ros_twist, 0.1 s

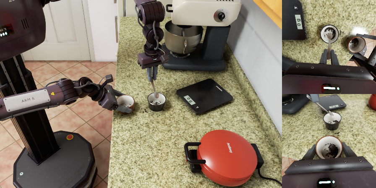R 452 226 35, 43 66 -62, 84 -54 0, 83. L 498 348 126, 5 0 -100, -44 -90 -2, 11. Camera 962 -299 762, -46 57 -68, 77 64 2

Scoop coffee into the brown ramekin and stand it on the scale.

right_twist: {linear: {x: 0.000, y: 0.000, z: 0.000}, angular: {x: 0.00, y: 0.00, z: 0.00}}
right_gripper: {position: 0.070}
left_twist: {linear: {x: -0.018, y: -0.008, z: -0.014}, angular: {x: 0.06, y: 0.31, z: 0.48}}
left_gripper: {position: 0.000}
